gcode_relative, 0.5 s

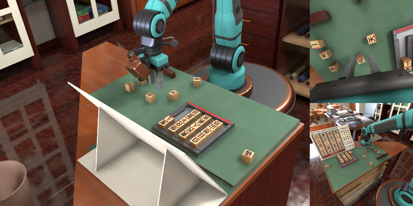R 567 203 789, 0 1 -100, -13 99 1, 36. Camera 1037 1113 1430, -37 -73 -58, -86 51 -9

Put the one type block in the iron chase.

G91 G1 X-34.4 Y-108.2 Z-4.4 A0.0 B-0.2 C-3.4 S35.8
